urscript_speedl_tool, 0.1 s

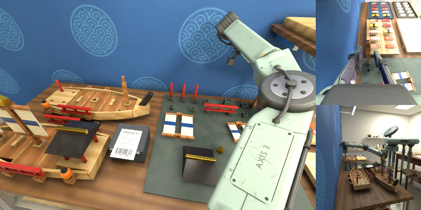R 436 286 560, 76 64 -12, -16 1 -99, 30. Base. Head 29 40. Camera 498, 0 65 76, 100 0 0

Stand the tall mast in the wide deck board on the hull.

speedl(in_tool([0.000, 0.000, 0.091, 0.00, 0.00, 0.00]), a=5)
rq_move(191)
set_base([0.000, 0.000, 0.00])
set_head([0.00, 0.00])
